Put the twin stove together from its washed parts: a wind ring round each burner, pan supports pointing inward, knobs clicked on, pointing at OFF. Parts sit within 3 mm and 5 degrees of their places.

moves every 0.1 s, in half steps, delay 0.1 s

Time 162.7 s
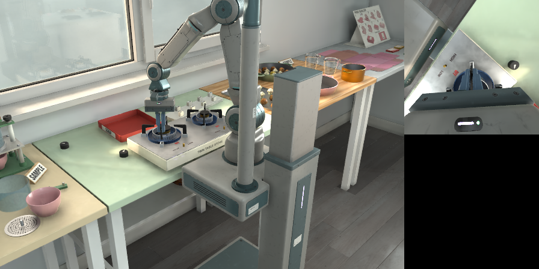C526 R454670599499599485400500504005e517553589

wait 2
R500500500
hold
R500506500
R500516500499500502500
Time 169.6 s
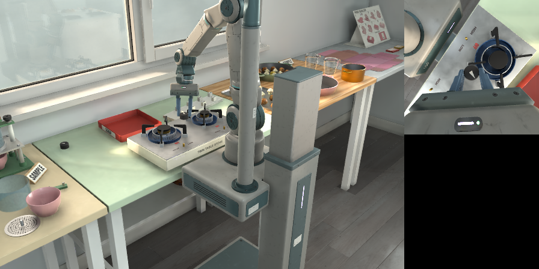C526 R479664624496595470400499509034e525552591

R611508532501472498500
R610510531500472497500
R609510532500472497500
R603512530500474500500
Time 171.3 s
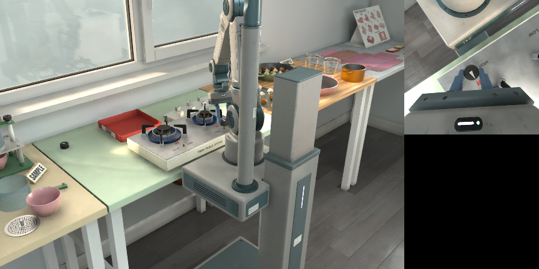C526 R518679636508595471403500475034e527554601

R500520500
R500520500
R500518500
R500516500
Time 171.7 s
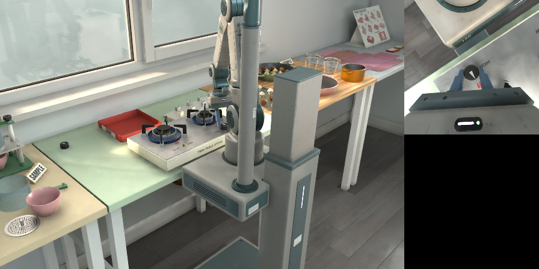C526 R518682636508595471403500475034e526555604

R500522500
R500528500
R500530500
R500532500
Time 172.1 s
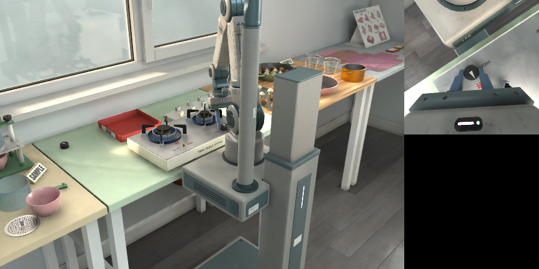C526 R518682636508595470403500475034e526555605

hold
hold
R502522501
R502514501
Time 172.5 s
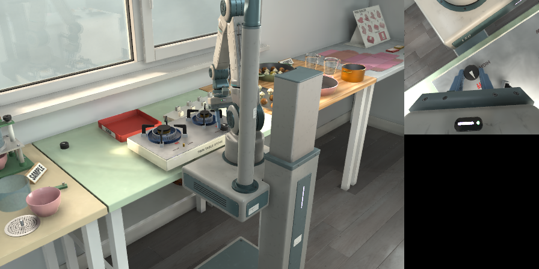C526 R518683636508595470403500475034e526555606

R502506501
R502498501
hold
hold
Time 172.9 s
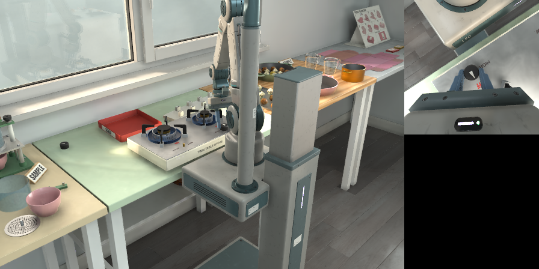C526 R518683636507595471403500475034e526555604

R502498501503500500513
hold
R502498501501500498500
hold
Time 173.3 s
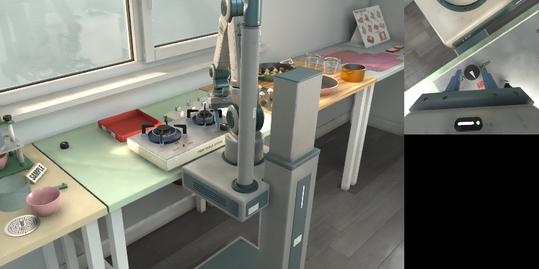C526 R518682636508596471403500475047e526555604

hold
hold
R496478499
R488454499502500501500
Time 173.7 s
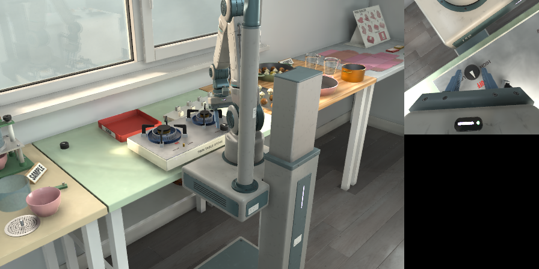C526 R518682636508595471403501475047e526555604

R461438498506496502500
R431438498509494502505
R407446497510492503500
R395458496512492504500
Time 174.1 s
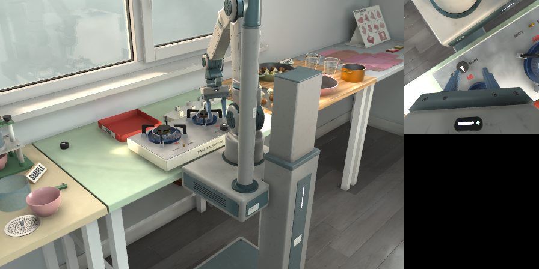C526 R505668635508597477404501471052e529552591

R389474494512490504500
R385486493512490504500
R384496494514490505500
R382500496514490508500
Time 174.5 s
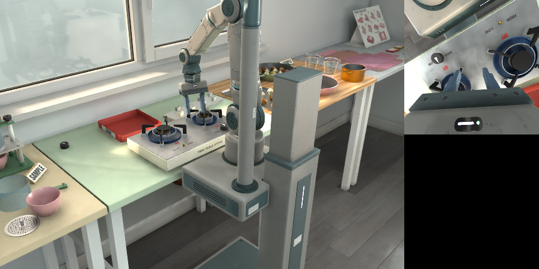C526 R485664634507599485406501466052e526552590

R382502496512490507500
R382502496512490507500
R384504494512490507500
R385506493514490508500
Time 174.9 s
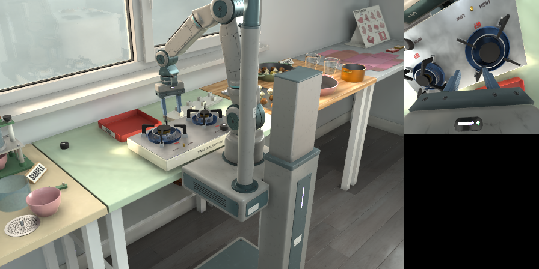C526 R461665633503600495409501459052e518554596

R384510494514490508500e443520535
R384516494514490508500
R384520494512490507500
R384520494512490507500
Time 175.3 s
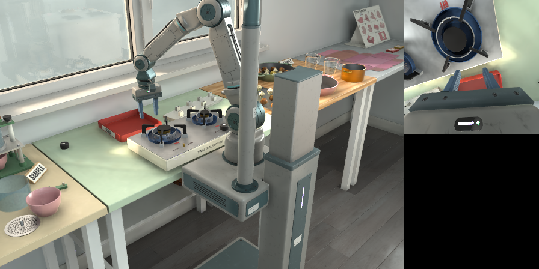C526 R436667632499600504412501453052e506558602

R384522494513490510500
R385524496513490510500
R386526494513490510500
R385528496511490508500
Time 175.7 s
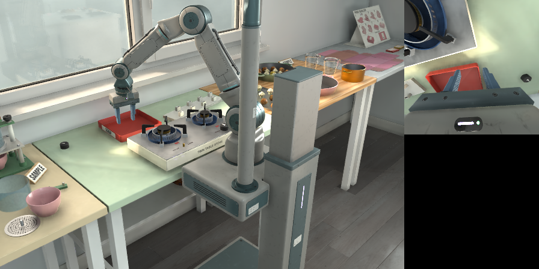C526 R409672630492599514416500446052e487568606

R386530494511490508500
R387530497513490510500
R386528494513490510500
R386528494513490510500
